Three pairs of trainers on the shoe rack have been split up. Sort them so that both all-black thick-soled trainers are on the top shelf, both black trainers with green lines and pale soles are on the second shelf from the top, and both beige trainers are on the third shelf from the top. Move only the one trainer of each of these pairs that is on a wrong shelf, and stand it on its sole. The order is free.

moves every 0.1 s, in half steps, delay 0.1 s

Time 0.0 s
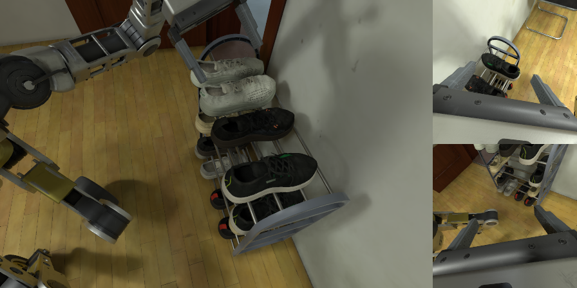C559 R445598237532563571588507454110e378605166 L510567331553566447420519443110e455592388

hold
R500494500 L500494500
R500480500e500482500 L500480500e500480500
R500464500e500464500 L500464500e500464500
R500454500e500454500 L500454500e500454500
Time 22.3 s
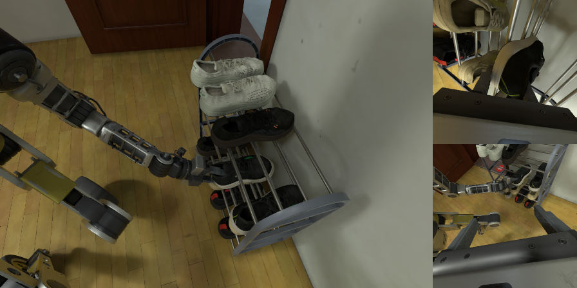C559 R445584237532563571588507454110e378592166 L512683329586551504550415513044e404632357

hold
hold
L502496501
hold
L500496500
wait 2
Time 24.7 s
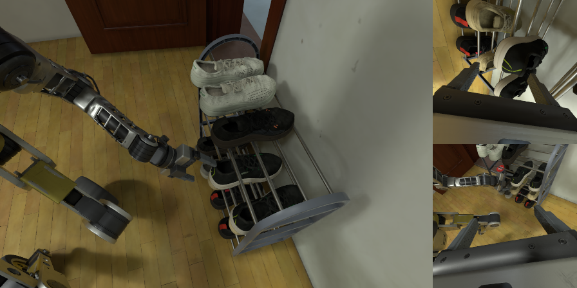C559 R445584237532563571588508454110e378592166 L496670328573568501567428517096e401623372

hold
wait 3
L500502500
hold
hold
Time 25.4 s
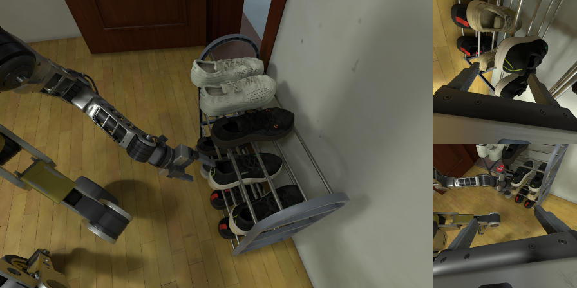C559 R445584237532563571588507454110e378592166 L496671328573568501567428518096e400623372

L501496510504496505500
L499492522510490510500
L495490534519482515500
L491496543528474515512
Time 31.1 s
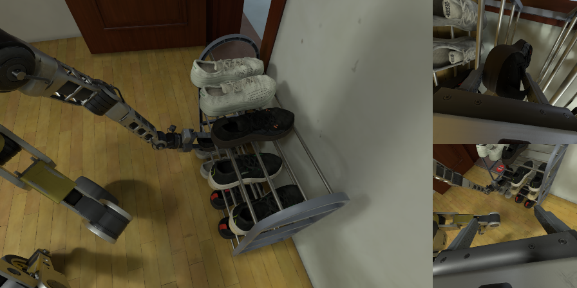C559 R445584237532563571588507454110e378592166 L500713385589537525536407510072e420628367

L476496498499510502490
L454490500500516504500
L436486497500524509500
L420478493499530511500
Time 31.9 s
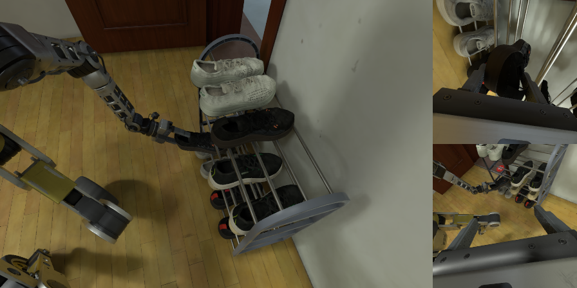C559 R445584237532563571588508454110e378592166 L471703381586550492550414494067e406606390

L427440447500534504500
L440444431502536505490
L454452416503536504500e508450523
L471460402501536503500e510466515
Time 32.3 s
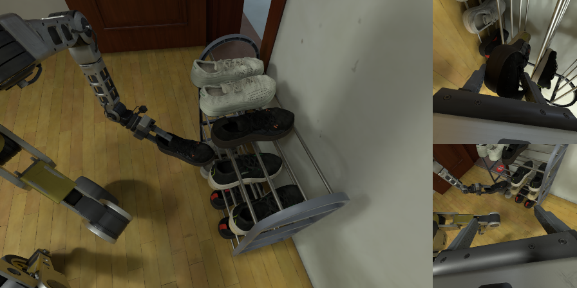C559 R445584237532563571588508454110e378592166 L457692366578555470552417480066e407592398

L487464395501534503500e518478510
L500462395500530500500e533484506
L512454397497526496500e554486505
L525444404495520493490e570486501
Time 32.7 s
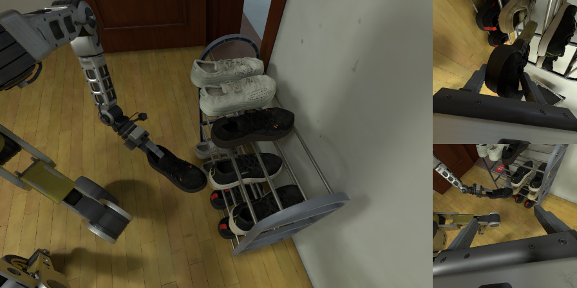C559 R445584237532563571588507454110e378592166 L456684344568557454547418468065e414587399

L533438413493514492500e574484497
L538430421492508489500e572484493
L538424425492502486500e554488493
L533418431490496485500
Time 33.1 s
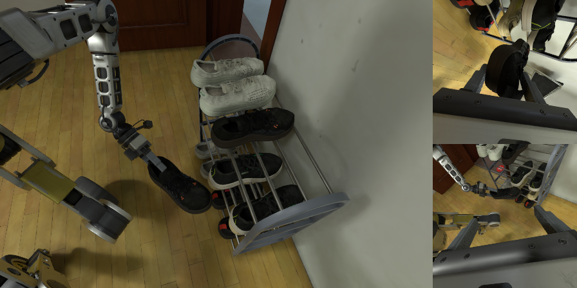C559 R445584237532563571588508454110e378592166 L464670326568550447540414469064e429584398

L527410437488492484500
L527404446489486483500
L529402454490480481500
L542408464489474483500
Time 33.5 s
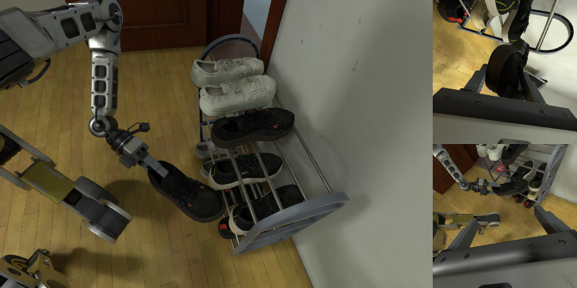C559 R445584237532563571588507454110e378592166 L470650314579539452532408478063e429585398

L557420474490470485500
L569440485495468488500
L579458497498466492500
L582470504497464496500
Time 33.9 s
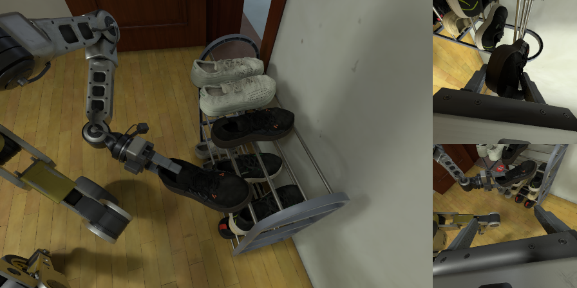C559 R445584237532563571588508454110e378592166 L485637311591532472530405490063e425597394

L580478507498464499500
L578484508497464501500
L579488509499464502490
L577494510499466502500
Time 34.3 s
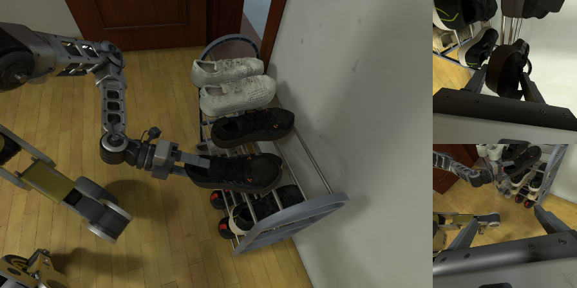C559 R445584237532563571588507454110e378592166 L502634313594535498535406499063e428614382

L572500510499468502500
L561506508500472500500
L545512506500478500500
L527518505501488498500
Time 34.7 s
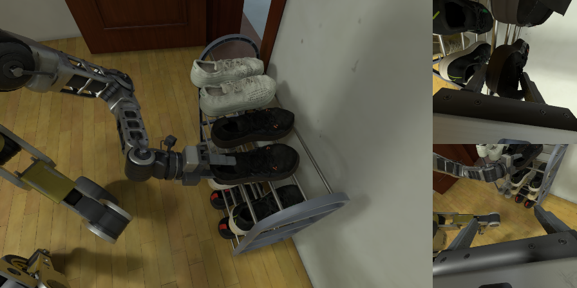C559 R445584237532563571588507454110e378592166 L515635314591537518537407508062e433623368

L511522501501496498500
L503518499
hold
hold
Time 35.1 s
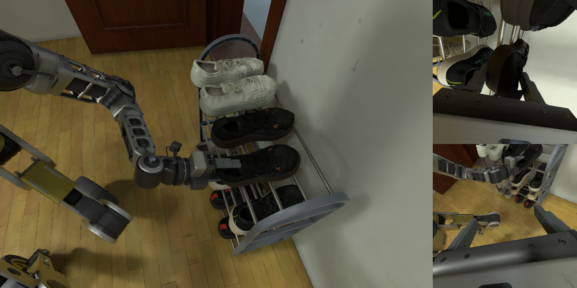C559 R445584237532563571588507454110e378592166 L517639314590538520537407508062e433624367

hold
hold
hold
L499496502
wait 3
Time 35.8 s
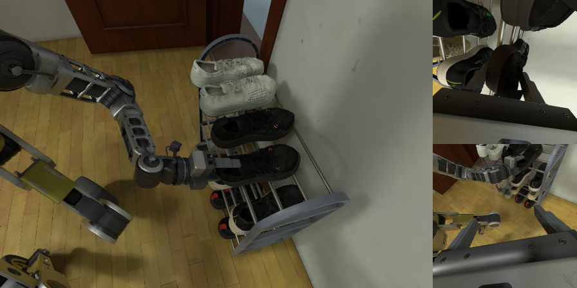C559 R445584237532563571588508454110e378592166 L517639315590538520537407508062e433624367

L502498501500500500510
L502498501500500500503
L498502499500500500506
hold
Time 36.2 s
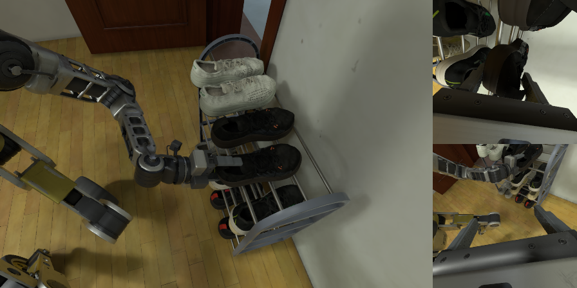C559 R445584237532563571588507454110e378592166 L517638315591538520537407508079e433624367

hold
hold
L500504500500500500518
hold
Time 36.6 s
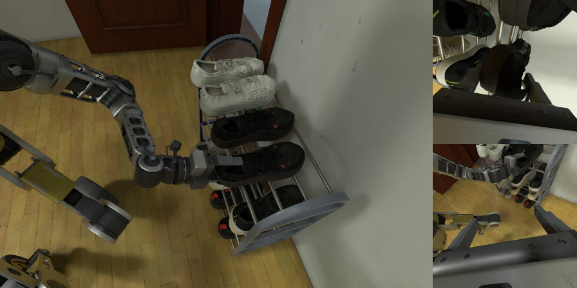C559 R445584237532563571588507454110e378592166 L517639315591538520537407508097e433624367

hold
L498502499
L496498500500498504512
L492490498498498508500
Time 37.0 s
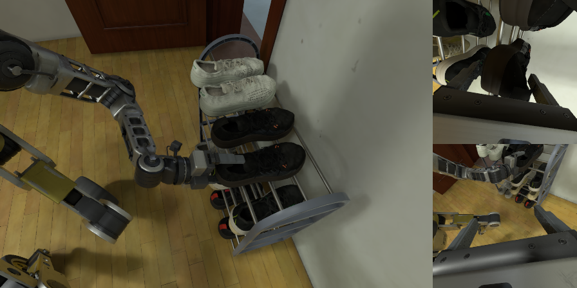C559 R445584237532563571588507454110e378592166 L517638315590540521539408509110e433624367

L484478496497500514500
L473470495495500522500
L457464491495500522500
L440462485496500520500e510504490
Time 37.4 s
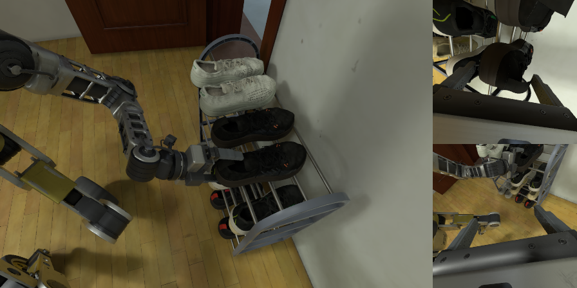C559 R445584237532563571588507454110e378592166 L511633313584551519550414512110e435624366

L433464473497504519500
L434470453496508516500
L445482429494510515500
L457494411493514512500
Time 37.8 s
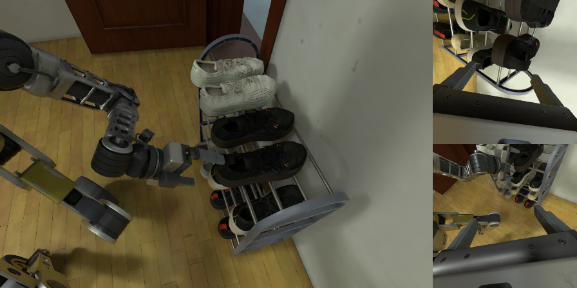C559 R445584237532563571588507454110e378592166 L497626303577562513561422511110e438628357

L467500405493518508500
L474504409494518503500
L480504423494514499500
L487502445496510495500
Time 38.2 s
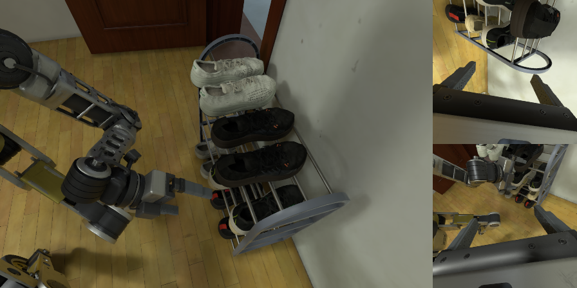C559 R445584237532563571588507454110e378592166 L491627284576565501565424507110e440631343

L494500469497506496500
L498500487
hold
hold
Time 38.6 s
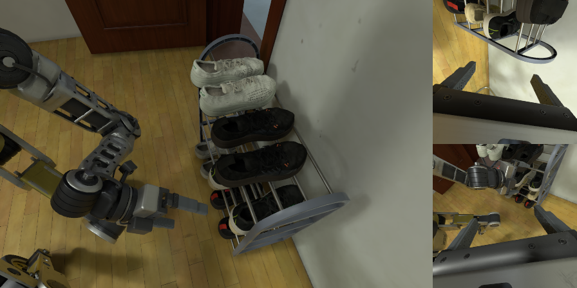C559 R445584237532563571588507454110e378592166 L490627280577564498564423506110e440632341

hold
hold
L499502502
hold
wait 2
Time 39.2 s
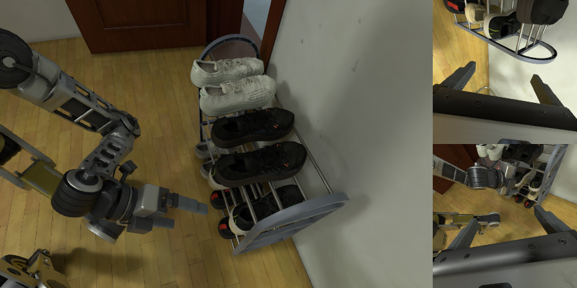C559 R445584237532563571588507454110e378592166 L490627280577564498564423506110e440632341

hold
hold
hold
hold
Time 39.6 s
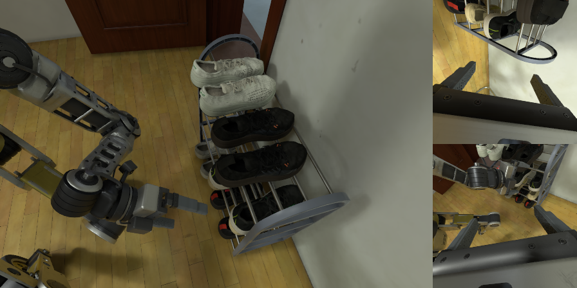C559 R445584237532563571588507454110e378592166 L490627280577564498564423506110e440632341

hold
hold
hold
hold
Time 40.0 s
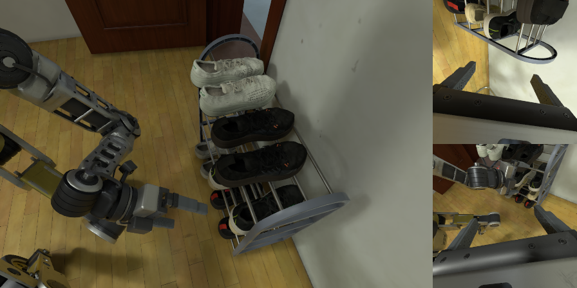C559 R445584237532563571588507454110e378592166 L490627280577564498564423506110e440632341

done
